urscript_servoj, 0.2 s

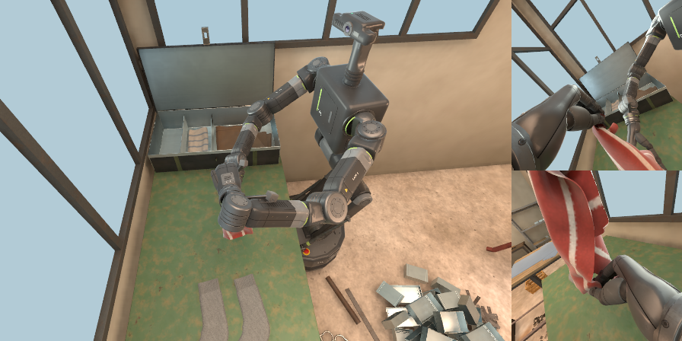R joints 61 -3 -75 60 87 -27 34, 486 270 1007, -36 76 -54, 90 44 2, 0, tips 15 40 125, 22 50 125, 6 48 126, -13 47 122, -28 49 109. L joints 80 43 -40 52 126 -103 -64, 515 277 1258, -3 -52 -85, -1 85 -52, 0, tips 16 -43 126, 23 -55 127, 4 -51 127, -12 -47 122, -27 -49 109. Torso joints 391. Base. Camera 569 808 1933, -15 -62 -77, -97 24 0
servoj([1.0585, -0.0512, -1.3088, 1.0506, 1.5199, -0.4660, 0.5984]) # right
rq_move(255) # right
set_thumb([0.015, 0.040, 0.125]) # right
set_index([0.022, 0.050, 0.125]) # right
set_middle([0.006, 0.048, 0.126]) # right
set_ring([-0.013, 0.047, 0.122]) # right
set_little([-0.028, 0.049, 0.109]) # right
servoj([1.3928, 0.7432, -0.6922, 0.9153, 2.2036, -1.7938, -1.1107]) # left
rq_move(255) # left
set_thumb([0.016, -0.043, 0.126]) # left
set_index([0.023, -0.055, 0.127]) # left
set_middle([0.004, -0.051, 0.127]) # left
set_ring([-0.012, -0.047, 0.122]) # left
set_little([-0.027, -0.049, 0.109]) # left
set_torso([0.391])
set_base([0.000, 0.000, 0.0000])

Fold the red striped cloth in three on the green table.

servoj([1.1322, 0.1010, -1.3944, 1.3329, 1.0860, -0.4723, 1.1068]) # right
set_thumb([0.021, 0.080, 0.102]) # right
set_index([0.019, 0.028, 0.115]) # right
set_middle([0.005, 0.036, 0.119]) # right
set_ring([-0.013, 0.048, 0.122]) # right
servoj([1.3744, 0.7929, -0.6934, 0.9199, 2.1788, -1.7617, -1.0549]) # left
rq_move(253) # left
set_thumb([0.021, -0.085, 0.101]) # left
set_index([0.018, -0.026, 0.113]) # left
set_middle([0.006, -0.036, 0.119]) # left
set_ring([-0.012, -0.046, 0.122]) # left
